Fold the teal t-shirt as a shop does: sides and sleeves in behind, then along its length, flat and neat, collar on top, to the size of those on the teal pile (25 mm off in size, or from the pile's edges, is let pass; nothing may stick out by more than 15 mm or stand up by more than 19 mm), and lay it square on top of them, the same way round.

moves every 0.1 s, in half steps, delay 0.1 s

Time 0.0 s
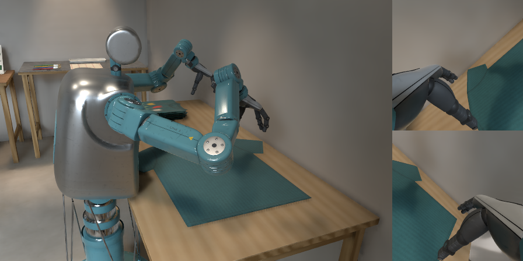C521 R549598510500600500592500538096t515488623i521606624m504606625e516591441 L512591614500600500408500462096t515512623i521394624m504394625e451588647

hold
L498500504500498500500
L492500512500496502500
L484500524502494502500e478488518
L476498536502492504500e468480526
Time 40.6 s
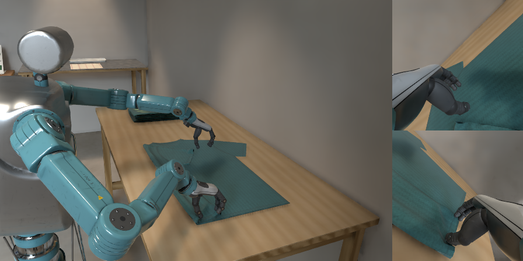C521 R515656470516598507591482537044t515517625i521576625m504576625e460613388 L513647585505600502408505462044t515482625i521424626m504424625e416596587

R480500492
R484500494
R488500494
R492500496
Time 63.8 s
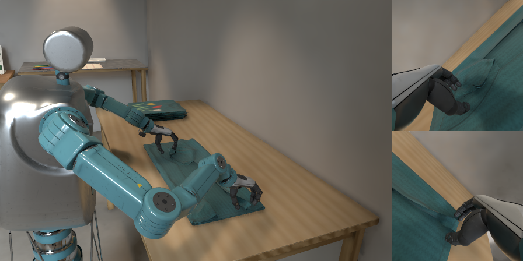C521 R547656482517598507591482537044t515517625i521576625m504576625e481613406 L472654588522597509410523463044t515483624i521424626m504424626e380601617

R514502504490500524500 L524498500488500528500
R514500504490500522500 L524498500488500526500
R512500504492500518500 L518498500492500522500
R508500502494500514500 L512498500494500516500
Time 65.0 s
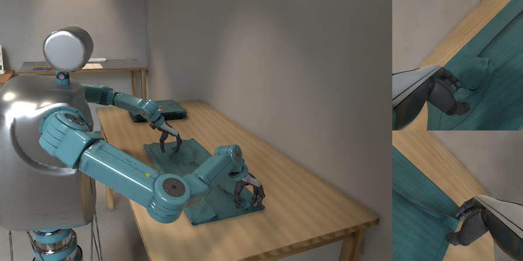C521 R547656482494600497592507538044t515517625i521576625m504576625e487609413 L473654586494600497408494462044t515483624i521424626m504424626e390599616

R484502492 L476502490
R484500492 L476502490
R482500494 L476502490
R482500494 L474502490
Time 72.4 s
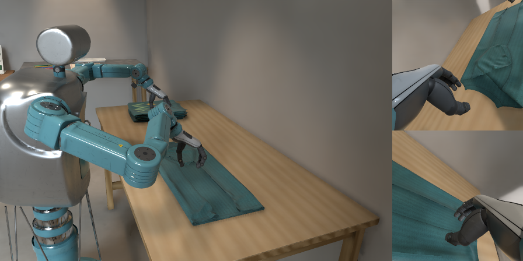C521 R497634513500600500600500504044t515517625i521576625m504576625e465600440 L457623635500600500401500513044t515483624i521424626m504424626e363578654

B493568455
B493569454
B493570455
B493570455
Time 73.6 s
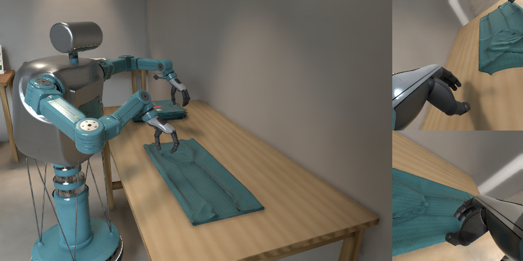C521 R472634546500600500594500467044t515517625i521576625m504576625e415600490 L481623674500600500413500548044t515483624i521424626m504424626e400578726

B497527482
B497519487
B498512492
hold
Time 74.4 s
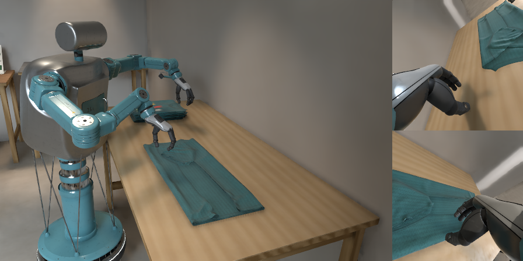C521 R470634552500600500592500461044t515517625i521576625m504576625e409600500 L486623679500600500416500554044t515483624i521424626m504424626e408578737

R496500508500502500500t500503500i500497500m500497500 L502500492500502500500t500496500i500503500m500503500
R492500518500506500500t500505499i500498500m500499500e514490512 L504502482500506500500t500494499i500505499m500502499
R486500534500510500500t501513498i500493499m500497499e524482522 L506504472500508500500t500498500i500503500m500503500
R481500546498514500500t500502500i499500500m500500501e534480532 L508506462500512500500t500495499i500504499m500502499
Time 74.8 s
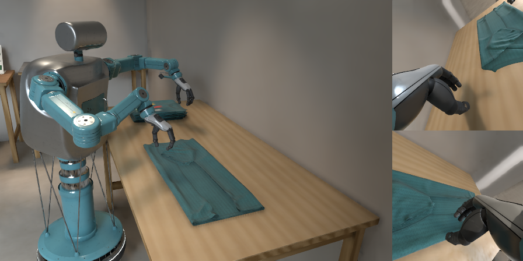C521 R469634554500600500591500459040t515519624i521574625m504575625e410599501 L486623677500600500417500555039t515480624i521426626m504425625e410579736

R475502562498520500500t501507499i500496500m500497500e543476548 L511510448498516498500t500501500i500499500m500501500
R471504572500524498500t500495501i500502501m500499501e549472563 L515514438498520498500
R469504578500526498500m500499500e549470575 L517520434498522498500
R467506578498528500500e547472585 L515524432500524498500
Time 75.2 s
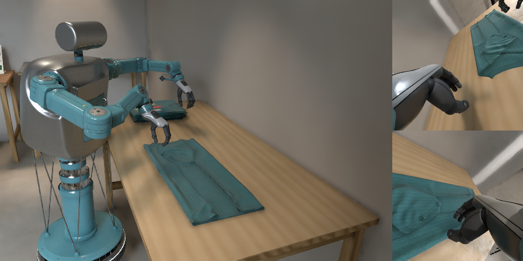C521 R464635566501600499585499447031t516526624i521571625m504573625e419594510 L488625667501600499423501564036t515479624i521428625m504427625e417582733

R467508578498530500500e543466590 L515528432500526498500
R467510576500530500500e537456592 L515532434498526500500
R469510572500530498500e529454592 L515534438498524500500
R471512570500528498500e521462594 L513536442498524498500
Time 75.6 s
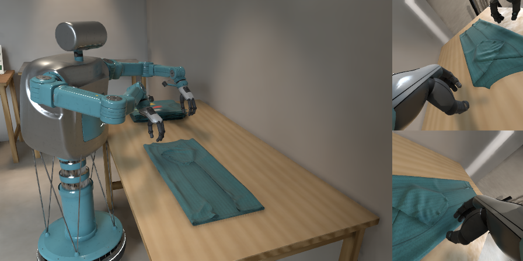C521 R457637582501600498572498431037t515521624i521573626m504573625e428587529 L492631653501600498436502577037t515479624i521427625m504427625e428588725

R473514568500528500500e513472594 L513538444498524498500
R473516566500528500500e505482592 L513540446498524498500
R473522566498528498500e499496590 L513544446498520498500
R473530564498526498500e493510586 L513548448498516498500
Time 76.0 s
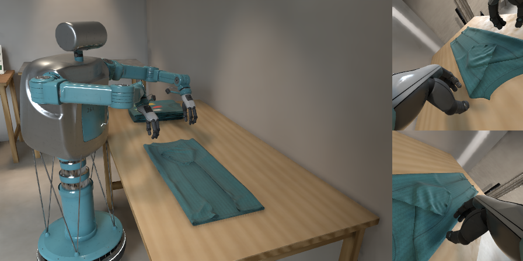C521 R452640596502600497556497417037t515521624i521573626m504573625e431581548 L494639641501600497451503587037t515479624i521427625m504427625e435593717

R475544558498522500500e487526576 L510552456498514498500
R479554548500518500500e485538562 L508552466498512498500
R488554530500512498500e488544540 L504550480498508498500
R496550514500508498500e490544520 L502544494
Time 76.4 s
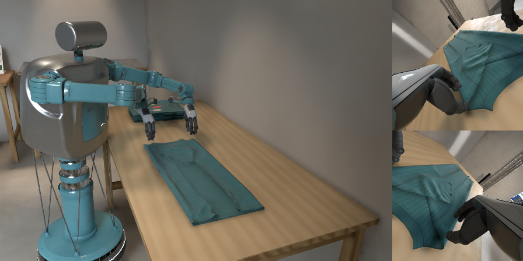C521 R446648608502600495541495409037t515521624i521573626m504573625e429586565 L496649632502600495461505592038t515479624i521427625m504427625e440599710

R500542502e492536506 L500536500
R498536500e492534500 L500530500
R498526500e494528498 L500524500
R500518500e496518500 L500516500
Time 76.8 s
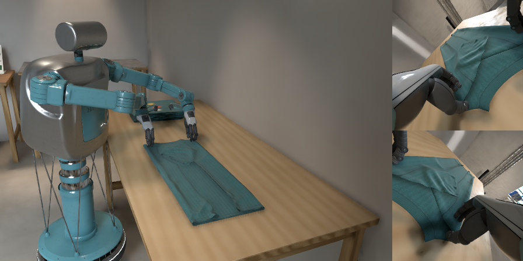C521 R446657610502600495538494408037t515521624i521573626m504573625e427594567 L497657631502600495462506592038t515479624i521427625m504427625e440602708

Re498508500 L500508500
hold
R500502500
hold
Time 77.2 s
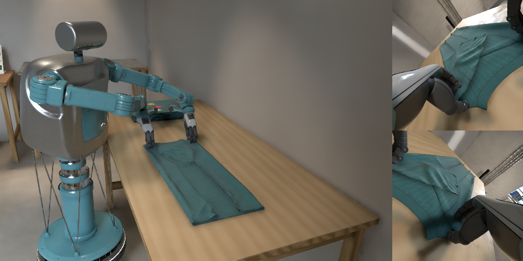C521 R446659610502600495538494408037t515521624i521573626m504573625e426596567 L497660631502600495462506592037t515480624i521427625m504427625e440603708

Rt499499500
R500504498t500505500i500494500m500495500 Lt500496500i500504500m500504500
R502506496 L502504498
R502506496i500494500 L502506494i500504500m500504500
R502506496t500505500i500494500m500495500 L502506494t500497500i500504500m500505500
R502506494i500494500m500495500 L502504496t500497500i500504500
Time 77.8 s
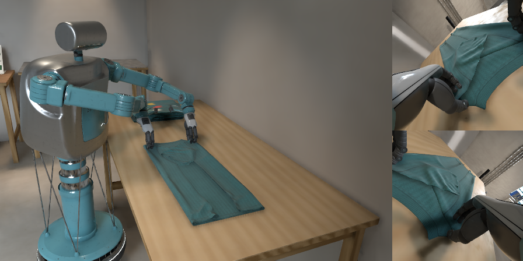C521 R446659609503600495538495408029t515525624i521569626m504569625e427596567 L497660630502600495462506592031t516476624i521431625m504430625e440603707

R502506494t500504500i500493499 L502504496i500504500m500504500
R502506494t500505500i500493499m500495500 L504506496t500496500i500504500m500504500
R502506496t500505500i500493500 L504506496i501504500m500504500
R502506494t500505500m500496501 L502504496t499496500i501504500m500504500
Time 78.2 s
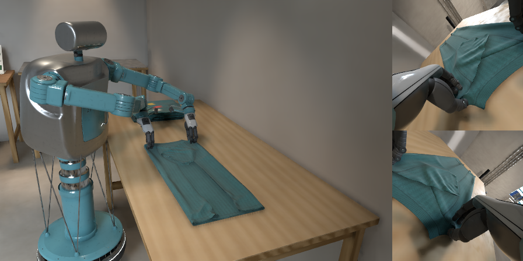C521 R447659608503600495538494408020t515528625i521563626m504564625e427596566 L497660629502600495462506592024t516474624i521436625m504435625e441604706

R502506494t500505500i500494500m500496501 L502506496t499496500i500504500m500504500
R502506496500500502500t500506499i500492499m500496500 L502506496t500496500i500504500
R502506496t500506499i500493499m500495500 L502506496t500495500i500504500m500504501
R502506496t500506500i500492499m500495500 L502506496t500495500i500504500
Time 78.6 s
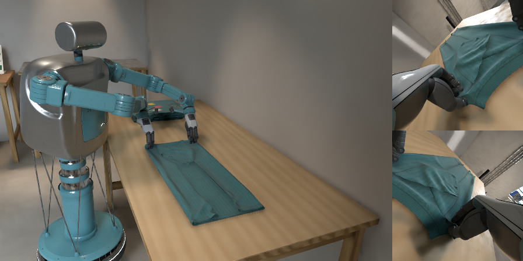C521 R447659607502600495538494408010t516533625i521557626m505559625e427596565 L498660628502600495462506592016t515471624i521440625m504439624e441604705

R502506496i500498499m500495500 L502506496t500494500i500504500m500504501
R502506496t500501499m500495500 L502506496t500494499i500504500m500505500
Rm500495500 Lt500493499i500504500m500505500
Rm500494500 Lt499493499i500505500m500505500
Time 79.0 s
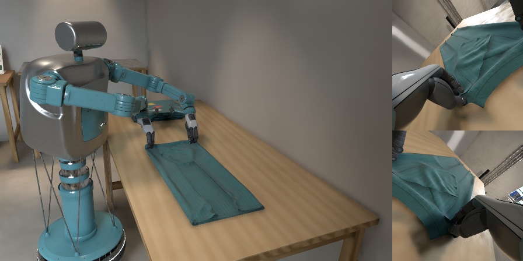C521 R447659607502600495538494408005t516534626i521554626m504554626e427596564 L498659627503600495462506592009t516468625i521444625m504443625e442604704

Rt500511497i499495498m500498498 Lt499498500i500505500m501500500
Rt502526492i499487495m500494496 Li500506499m500499500
Rt504537484i498479490m500491494 Lt500496499m500501500
Rt504538481i498477488m501490494 Lt501482494i499510496m500506498
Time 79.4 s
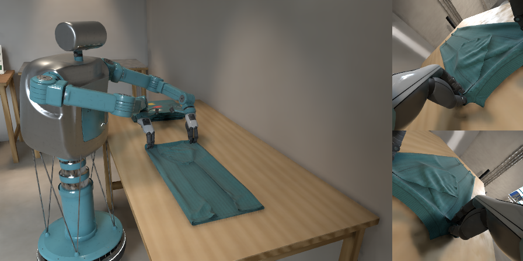C521 R447659606502600495538495408002t516536624i521553625m504551625e427596564 L498659627503600495462506592007t516468625i521448626m504445625e442604704

Rm501490494 Lt503468487i498518491m501511495
Lt504459480i497524487m501514493
Rm499489494
Ri498476487
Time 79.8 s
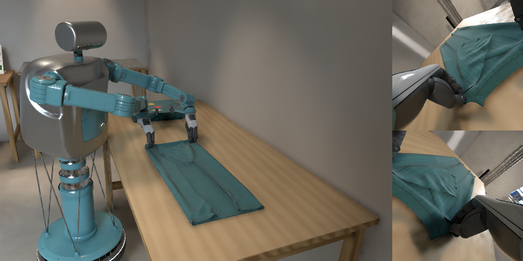C521 R447659606502600495538495408000t516537624i521553625m505551624e427596564 L498659627502600495462506592001t516465625i521449626m504449624e442604704

Rt504537481 Li497525487
Ri498475487 Lm501510495
Lt504461480i497526486
hold
R502500496 L502504500m502510495
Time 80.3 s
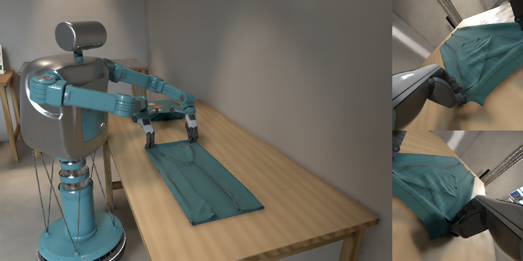C521 R447659606502600495538495408000t515538624i521553625m502550624e427596564 L498659627502600495462506592000t516464625i522449626m503450624e442604704

R502494494m503490495 L502496498i497526486
R504482490498500500500 L504484494500500500500
R506468484e508470490 L506470488498500500500
R510458476498500498500t505538480i498474487e512454482 L510458478496500498500
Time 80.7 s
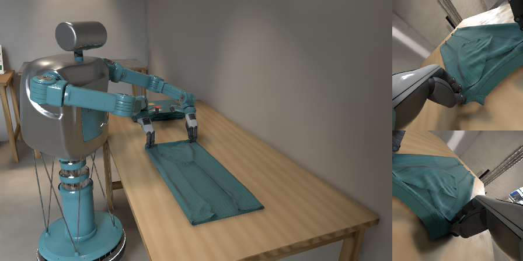C521 R448659606502600495538495408000t515538624i521553626m502549624e428595563 L498658626502600495462505592000t516464625i521449626m506450624e442603704

R512452468496500498500e512450476 L514450468
R516448458e512450466 L518448458498500498500
R521446450496500500500e508448456 L523446450498500500500
R525446444e507450450 L523446444496500500500
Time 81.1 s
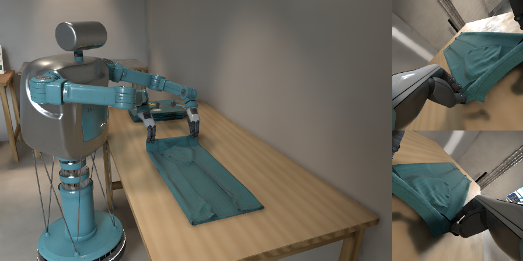C521 R450648599503600493538492408000t516538624i521553626m502548624e430585557 L501648620503600493462508592000t517464625i521449626m507450624e446601700

R525446442496500500500e503452448 L523444440496500498500
R523446444e501454448 L523446442
R523444446e497454450 L525444444
R523444446e493452450 L523444446
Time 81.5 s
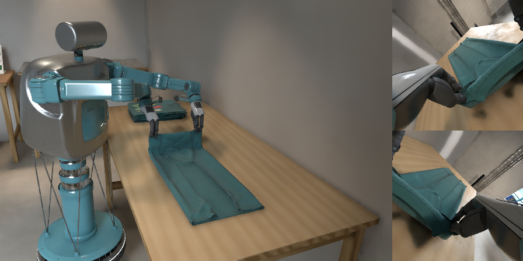C521 R455636587504599491538490408000t517539624i521553626m502547623e431574547 L506636608504600491462510592000t517464625i521449626m507450624e452596690

R523442446e487434454 L523442446
R521442446e480420460 L523442448
R523442448e476420466 L523442448
R523442448e470422468 L523440448
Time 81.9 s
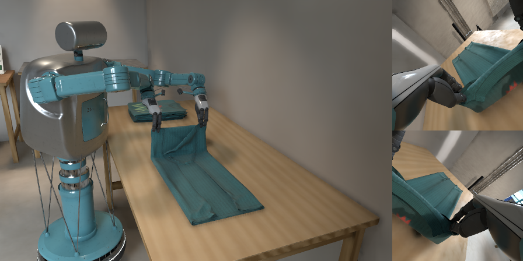C521 R460624576504599491538490408000t517539624i521553626m502547623e428561537 L511625597503600491462510592000t517464625i521449626m507450624e456590678

R523442448e466424472 L521442448
R521442452502500500500e468442468 L521444452
R516448456e474464466 L518448456
R514456462e480478470 L516456462
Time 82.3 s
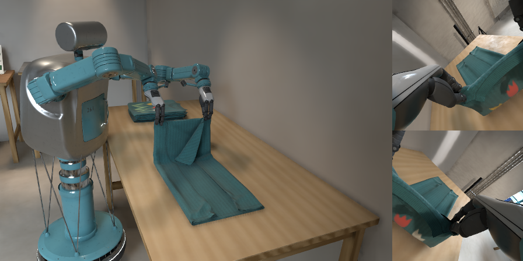C521 R464612565504600491538490408000t517539624i521553626m502547623e422546531 L515612586503600491462510592000t517464625i521449626m507450624e458582663

R514462468e482480478 L514462468502500500500
R512468474 L510468474
R508474478 L508474478
R506482484 L506482484
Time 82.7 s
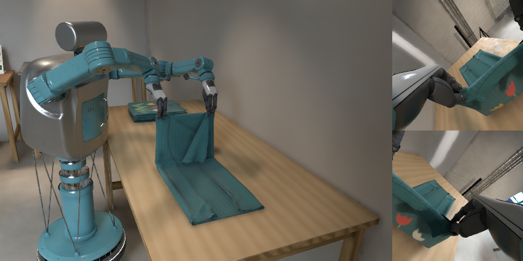C521 R467604558504600492538491408000t517539624i521553626m502547623e418542526 L518604579503600492462509592000t517464625i521449626m507450624e457574651

R504486490 L504488490
R502492496 L502492496
hold
hold
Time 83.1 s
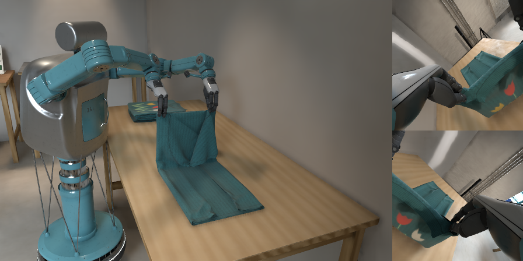C521 R468601556504600491538491408000t517539624i521553626m502547623e417541524 L519601577503600492462509592000t517464625i521449626m507450624e455571645

hold
hold
hold
hold
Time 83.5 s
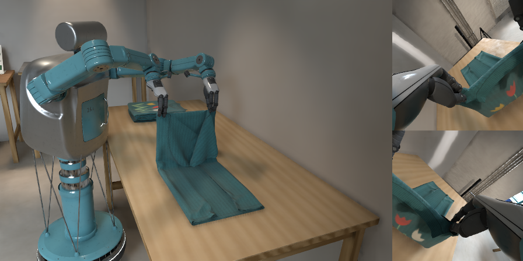C521 R468601556504600491538491408000t517539624i521553626m502547623e417541524 L519601577503600492462509592000t517464625i521449626m507450624e455571645

hold
hold
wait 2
B502497500
B507489500
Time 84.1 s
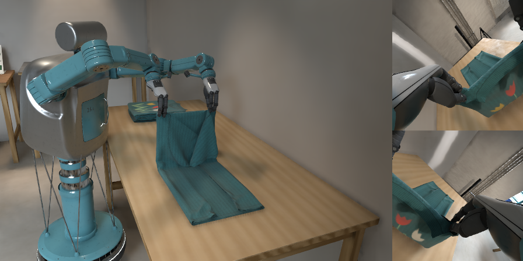C521 R468601556504600491538491408000t517539624i521553626m502547623e417541524 L519601577503600492462509592000t517464625i521449626m507450624e455571645

B516478500
B525466500
B530458500
L502502496 B532455500
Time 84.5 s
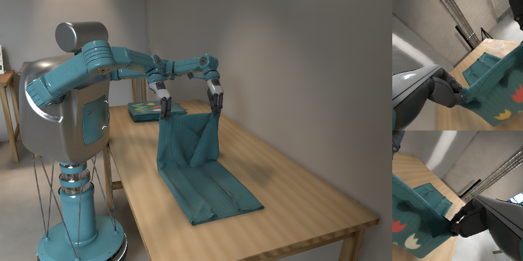C521 R474601543504600491538490408000t517539624i521553626m502547623e421541514 L524601564503600491462509592000t517464625i521449626m507450624e459571635

R500500498502500500500 B531458500
B526464500
R500500502 B518475500
B508488500
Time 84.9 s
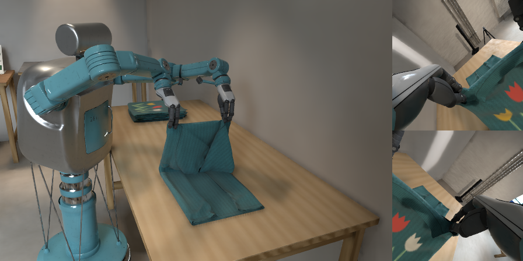C521 R482601523503600492538492408000t517539624i521553626m502547623e430541493 L533601544503600492462509592000t517464625i521449626m507450624e468571614

hold
R498496506498500500500
hold
hold
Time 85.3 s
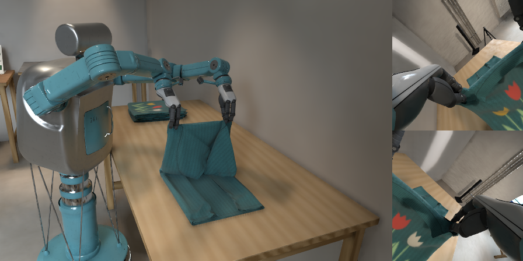C521 R482601522503600492538491408000t517539624i521553626m502547623e431541490 L533601543504600492462509592000t517464625i521449626m507450624e469571611

hold
R498500502
hold
hold
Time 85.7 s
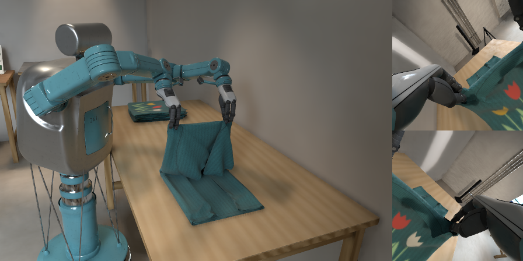C521 R482601522503600492538491408000t517539624i521553626m502547623e431541490 L533601543503600492462509592000t517464625i521449626m507450624e469571611

hold
hold
hold
hold
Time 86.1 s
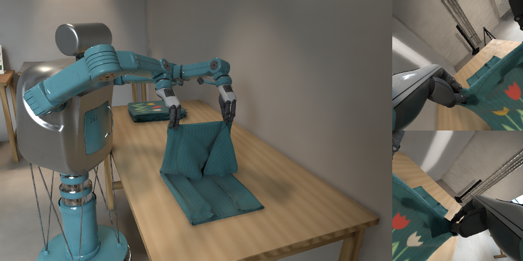C521 R482601522503600492538491408000t517539624i521553626m502547623e431541490 L533601542503600492462509592000t517464625i521449626m507450624e469571611

hold
R500500502 L500500502
R498500504 L498500504 B501499500
R496500506 L496500506 B502498500
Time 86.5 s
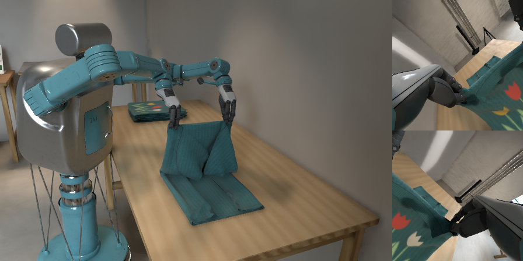C521 R482601522503600492538491408000t517539624i521553626m502547623e431541490 L533601542503600492462509592000t517464625i521449626m507450624e469571611

R496500506 L496500506 B503497500
R496500508 L496500508 B503496500
R494500510 L496500512 B504496500
R492500512 L494500514 B504495500
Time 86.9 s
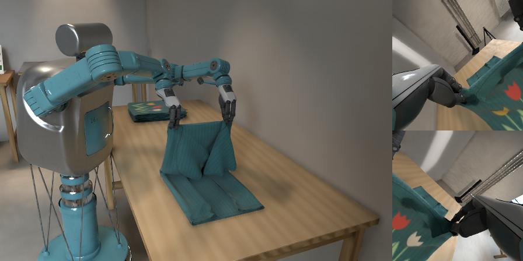C521 R483601522503600492538491408000t517539624i521553626m502547623e432541489 L533601542503600492462509592000t517464625i521449626m507450624e471572613

R494500516 L492500516 B505494500
R492500516 L492500516 B506493500
R490500518 L490500518 B506493500
R490500520 L490502520 B507492500
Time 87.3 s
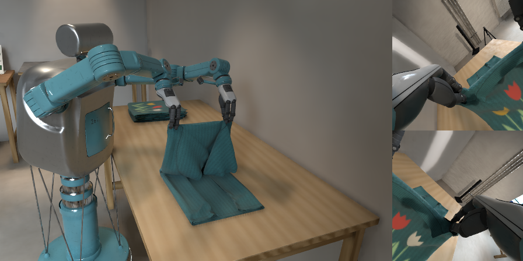C521 R482601522503600492538491408000t517539624i521553626m502547623e435541488 L533601543504600492462509592000t517464625i521449626m507450624e474574616

R488498522 L488500522 B508491500
R488500522 L488500522 B508491500
R488500522 L488500522 B508490500
R486500526 L488498526 B509490500
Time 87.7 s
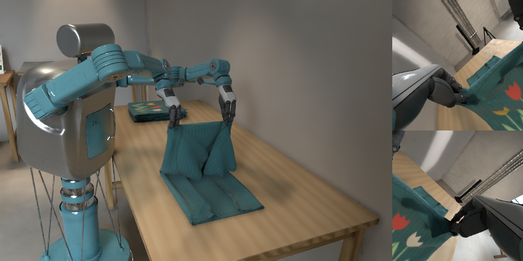C521 R483601522503600492538491408000t517539624i521553626m502547623e438540487 L533601543504600492462509592000t517464625i521449626m507450624e477576619

R486500526 L486500526 B509489500
R486500528 L486502528 B510489500
R484500528 L486500530 B510489501
R484500530 L486498530 B510488501
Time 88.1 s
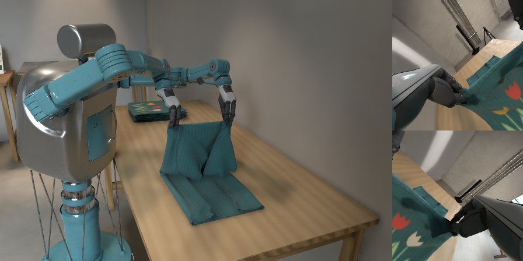C521 R482601522504600492538491408000t517539624i521553626m502547623e441540485 L533601543504600492462509592000t517464625i521449626m507450624e480577621

R484500530 L484500530 B510488500
R484500530 L482500530 B511488500
R484500532 L484500532 B511487500
R484500534 L486500532 B511487500
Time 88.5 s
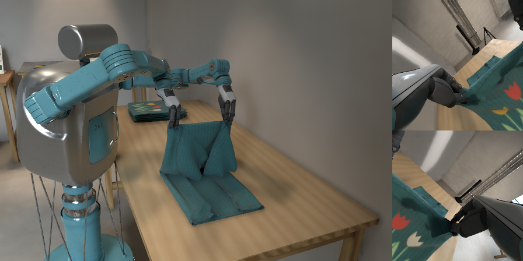C521 R482601522503600492538491408000t517539624i521553626m502547623e445540484 L533601543504600492462509592000t517464625i521449626m507450624e482579623

R484498530 L484500530 B511487500
R484500530 L482500530e492498536 B511487500
R484500532 L484500532 B511487500
R484500532 L484498532 B512488500
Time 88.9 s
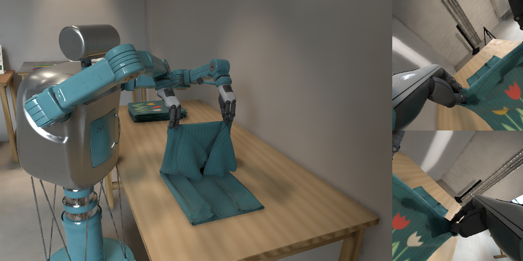C521 R482601522503600492538491408000t517539624i521553626m502547623e449540483 L533601543504600492462509592000t517464625i521449626m507450624e484580624

R484500532 L484500532 B511488500
R484500530 L484502532 B511488500
R482500530 L482500530 B511487500
R484498530 L484498528 B510488500
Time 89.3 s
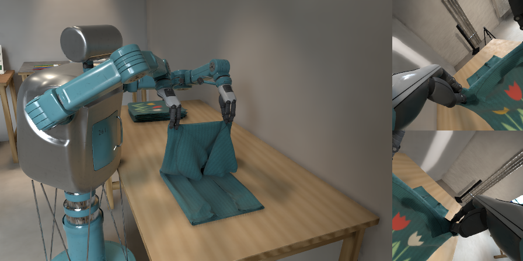C521 R483601522503600492538491408000t517539624i521553626m502547623e453540482 L533601543504600492462509592000t517464625i521449626m507450624e485581625

R486500528 L486500528 B510488500
R486500528 L486500530 B510489500
R486500526 L486500528 B510489500
R486500526 L488500526 B509490500
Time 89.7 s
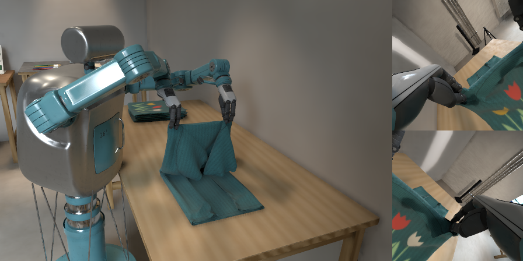C521 R483601522503600492538491408000t517539624i521553626m502547623e456540481 L533601543504600492462509592000t517464625i521449626m507450624e486581624

R486500526 L488500524 B508490501
R488500524 L488498522 B508491501
R488500520 L488498522 B508491500
R490500518 L490500520 B507492499
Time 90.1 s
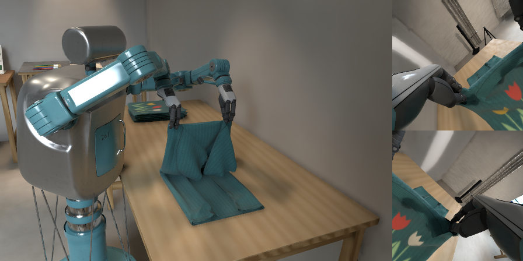C521 R483601522503600492538491408000t517539624i521553626m502547623e459540481 L533601543504600491462509592000t517464625i521449626m507450624e486582624

R490500518 L490502518 B506492500
R490498518 L490500518 B506493500
R492500516 L492500516 B506494500
R494500514 L494500512 B505495500
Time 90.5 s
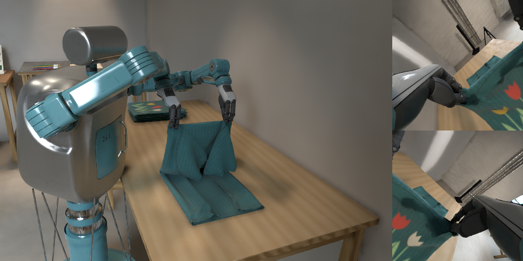C521 R482601522503600492538491408000t517539624i521553626m502547623e460540481 L533601543504600492462509592000t517464625i521449626m507450624e486582624

R494500512 L494500512 B504496500
R494500510 L494498510 B503496500
R496500508 L496500508 B502497500
R498500504 L498500504 B502498500
